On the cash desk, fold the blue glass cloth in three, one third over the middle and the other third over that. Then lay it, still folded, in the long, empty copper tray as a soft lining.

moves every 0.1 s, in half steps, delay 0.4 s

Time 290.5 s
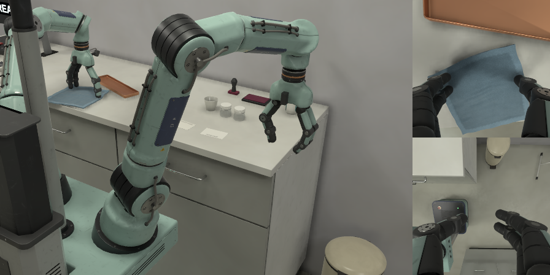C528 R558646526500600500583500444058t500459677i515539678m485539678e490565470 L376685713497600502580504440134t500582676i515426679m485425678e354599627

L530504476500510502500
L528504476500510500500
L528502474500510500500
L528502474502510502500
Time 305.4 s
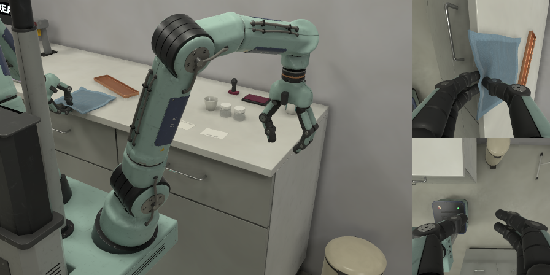C528 R558646527500600500583500444058t500459677i515539678m485539678e490565470 L367687672533577555540436565000t500512677i515492679m485489678e336568575

Lt500485493i500513494m500511495
Lt500477489i500519491m500516492
Lt500475487i500521490m500518491
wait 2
L502498500496500502500t500477488
L502496502494500504500
L502496502492500504500
L502498502492500504500
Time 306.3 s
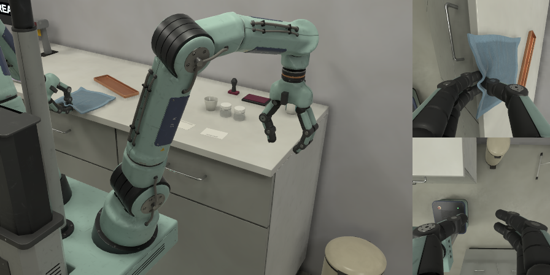C528 R558646527500600500583500444058t500459677i515539678m485539678e490565470 L367687672534577555540436566000t500509677i515493679m485493678e336568575

L502498502492500506500
L502496502492500506500
L502494502490500506500
L502496502490500506500
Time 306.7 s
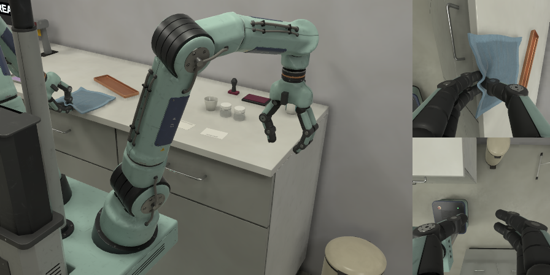C528 R558646527500600500583500444058t500459677i515539678m485539678e490565470 L368686672532579552541439568000t500509677i515493679m485493678e337568574

L500498504490500506500
L500498504490500506500
L500496502490500506500
L500496502492500506500
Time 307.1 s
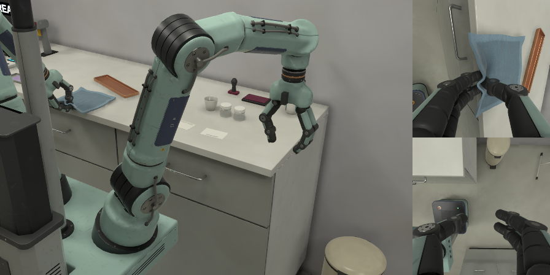C528 R558646527500600500583500444058t500459677i515539678m485539678e490565470 L368686672529583548543444571000t500509677i515493679m485493678e337568575

L500496502492500508500
L502496502490500508500
L502496502490500506500
L502496504484500510500
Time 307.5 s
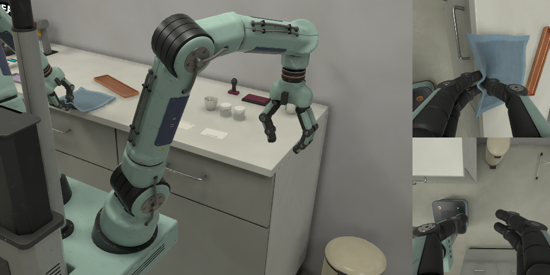C528 R558646527500600500583500444058t500459677i515539678m485539678e490565470 L368685673526588541545452575000t500509677i515493679m485493678e337568577

L504490508474500516500
L506488510466500522500
L508488512464500524500
L508488514462500524500e543528578
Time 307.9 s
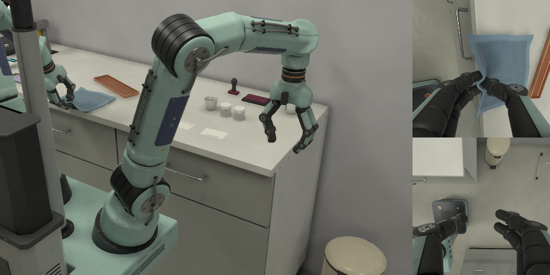C528 R558646527500600500583500444058t500459677i515539678m485539678e490565470 L368684673521591535547459578000t500509677i515493679m485493678e338568579

L510488516462500524500e559532585
L514488518462500526500i500520490e573536587
L514490520462500526500e583544587
L516492522462500524500e593554587
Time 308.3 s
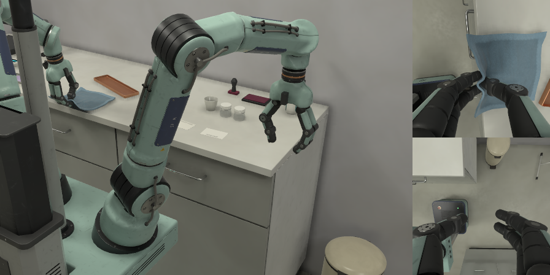C528 R558646527500600500583500444058t500459677i515539678m485539678e490565470 L369682674508599514551484584000t500509677i515493679m485493678e341572589

L516492526464500522500e593564583
L518490528468500520500
L518492528470500518500
L520496528474502516500
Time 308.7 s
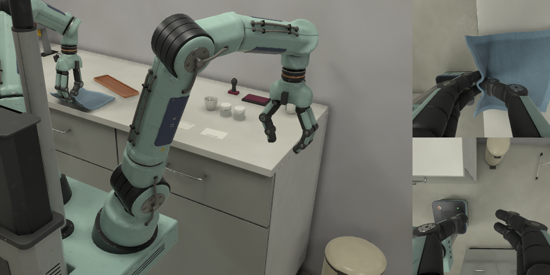C528 R558646527500600500583500444058t500459677i515539678m485539678e490565470 L370680677491599486551516585000t500509677i515493679m485492678e355579607

L522504532478502514500
L522508534482500512500
L522516534486500508500
L520524532
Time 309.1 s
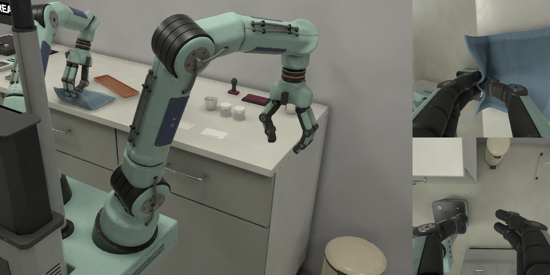C528 R558646526500600500583500444058t500459677i515539678m485539678e490565470 L373677682478590463546543578000t500509677i515493679m485492678e372593623

L514524522
L508518514
L504510506
hold
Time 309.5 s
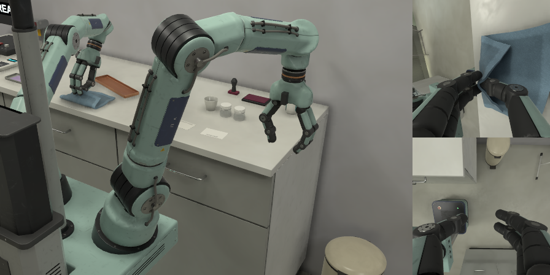C528 R558646527500600500583500444058t500459677i515539678m485539678e490565470 L378678689471583452542556571000t500509677i515493679m485492678e383612635

hold
hold
hold
hold
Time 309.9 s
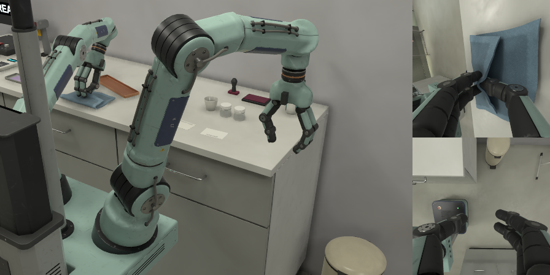C528 R558646527500600500583500444058t500459677i515539678m485539678e490565470 L380682693471582451542557570000t500509677i515493679m485492678e386621639

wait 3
L498500498
L496500496
L496500492498500500500
L496500492
Lt500485492i500514493m500512494
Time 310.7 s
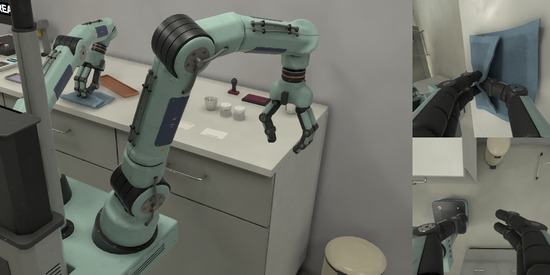C528 R558646527500600500583500444058t500459677i515539678m485539678e490565470 L380682693471582451542557570000t500509677i515493679m485492678e386621639

L500498502t500493497i500506497m500506498
L504494506502500500500t500503500i500496499m500497500
L506488512504502498500t500501500i500499499m500499500
L508482514506502496500t500505500i500495499m500496500
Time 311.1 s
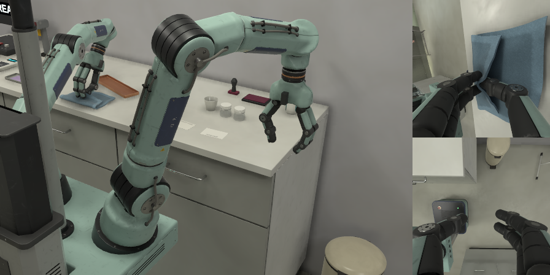C528 R558646527500600500583500444058t500459677i515539678m485539678e490565470 L379682691471582450542558570000t500509677i515493679m485492678e385619638

L508480514510500494500t500502500i500498499m500499499
L504480512516500490500t500505500i500495499m500495499
L504480508520500486500t500506500i500493500m500493500
L506480506524504484500t500502500i500498500m500497500
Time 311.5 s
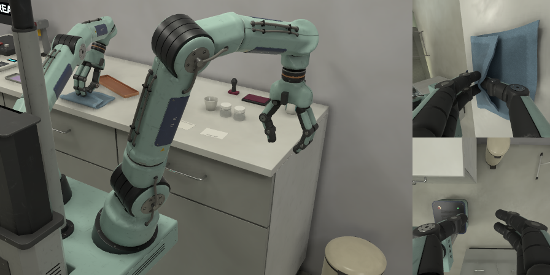C528 R558646527500600500583500444058t500459677i515539678m485539678e490565470 L380680693471583452543556571000t500510677i515491679m485491679e386620638

L506480506526512480500t500504500i500496500m500496500e448412452
L506482502524528476500i500498500m500498500e444416450
L502486500516552476500t500506500i500494500m500494500e450432454
L502490498510572480500t500502500i500498500m500498500e458448462
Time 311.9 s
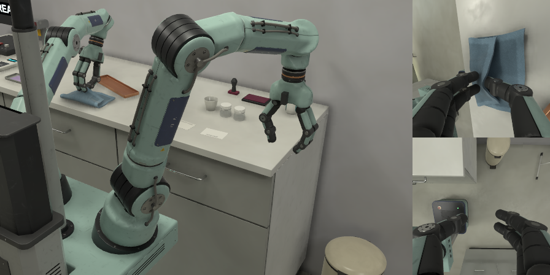C528 R558646526500600500583500444058t500459677i515539678m485539678e490565470 L381676695477590462547544576009t500516677i515485678m485485678e382612635

L500494498506586482500t500504500i500496500m500495500
R500500500 L500494496504590480500t500502500m500498500
L498494496504590480500t500505500i500495500m500495500
L498494498504588482500t500502500i500498500m500498500
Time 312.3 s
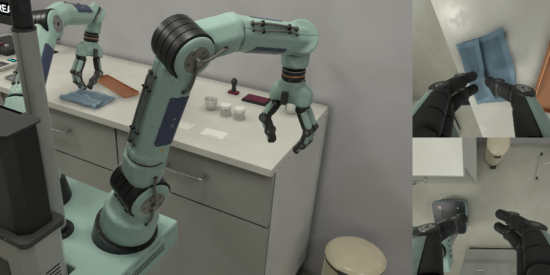C528 R558646526500600500583500444058t500459677i515539678m485539678e490565470 L382674696485597481573524564016t500520677i515482678m485482678e372596625

L498496498504588482500t500505500i500495500m500495500
L500496498504588484500t500502500i500498500m500498500
L498498498502586486500t500505500i500495500m500495500
L498500498500586490500t500501500i500498500m500498500
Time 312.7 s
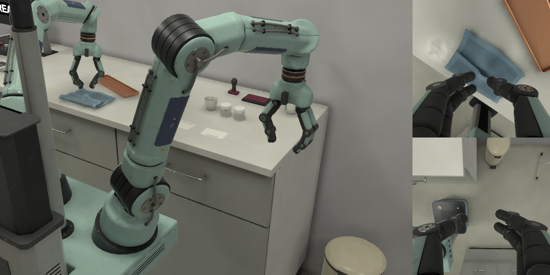C528 R558646527500600500583500444058t500459677i515539678m485539678e491565470 L382673696490599493599511506024t500524677i515478678m485478678e364588618

L498504500500588494500t500504500i500495500m500495500
L500506500500590496500t500501500i500498500m500498500
L500506500500590498500t500505500i500495500m500495500
L500506500500590500500t500502500i500499500m500499500
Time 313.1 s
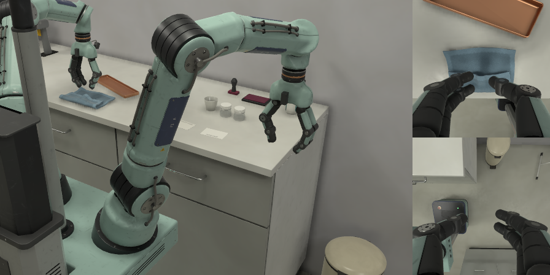C528 R558646527500600500583500444058t500459677i515539678m485539678e491565470 L383672696497600499588502452030t500527677i515475678m485475678e357585614

L500506500500590500500t500504500i500496500m500496500e486510508
L500506500498590500500t500501500i500499500m500499500
L498506500500588500500t500503500i500497500m500497500
L500506500500582500500
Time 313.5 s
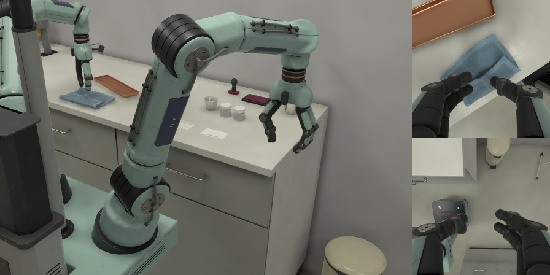C528 R558646527500600500583500444058t500459677i515539678m485539678e490565470 L383673696500600500533500406039t500531677i515470678m485470678e353585614

L500504500500560500500
L500504500500536500500
L502502500500516500500
hold
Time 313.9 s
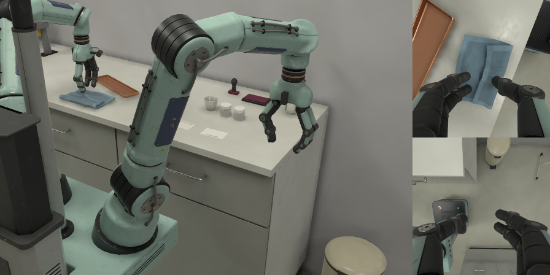C528 R558646527500600500583500444058t500459677i515539678m485539678e490565470 L382674696500600500469500405044t500534677i515468678m485468678e351587615

L500498500
hold
hold
L500500500
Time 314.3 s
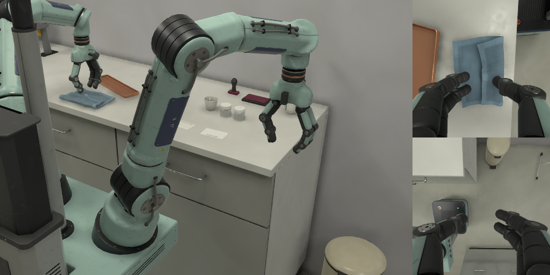C528 R558646527500600500583500444058t500459677i515539678m485539678e490565470 L383675696500600500448500415046t500535677i515467678m485467678e350587615

L500508500
L500518500498498500500
L500534502496496502500
L500542504496496502500
L500538502496496502500
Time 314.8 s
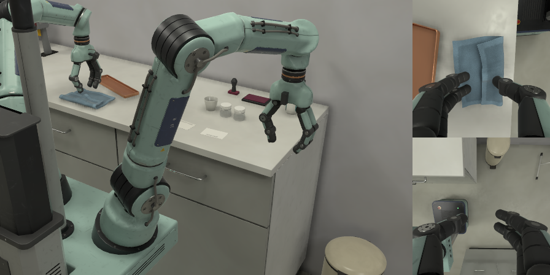C528 R558646527500600500583500444058t500459677i515539678m485539678e490565470 L382675696500600500448500415046t500535677i515467678m485467678e350587615

L498528500498492502500
L498514500500480500500
L498506498500464500500
L498504498500442500500
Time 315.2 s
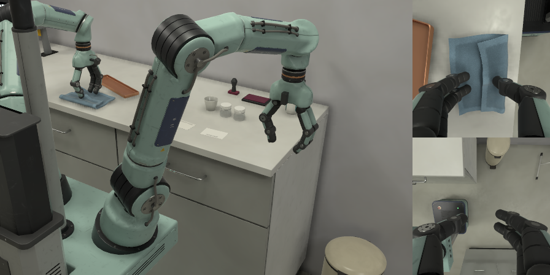C528 R558646527500600500583500444058t500459677i515539678m485539678e490565470 L383682696499600497450497413046t500535677i515467678m485466678e351590618

L498504498500422500500i500499500
L496502498500412500500e498496496
L496502496500410500500m500499500
L496504494500410500500
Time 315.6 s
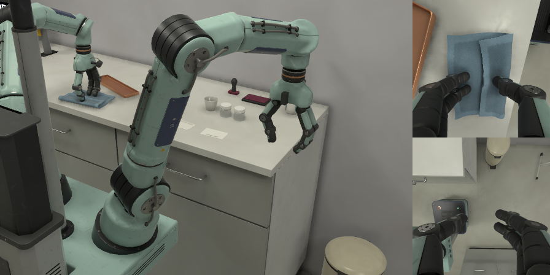C528 R558646526500600500583500444058t500459677i515539678m485539678e490565470 L382685696499600496468496405046t500535677i515467678m485467678e351591619

L494502492500412500500
L494502490498412500500t500501500i500498501
L492504490498412500500
L494502488500412500500
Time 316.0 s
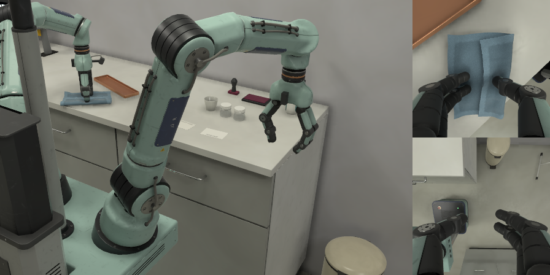C528 R558646527500600500583500444058t500459677i515539678m485539678e490565470 L382685695501600497529496404046t500535677i515467678m485467678e352590618

L492502488500412500500
L492502486500414500500m500499501
L490502486500414500500
L490502484500414500500
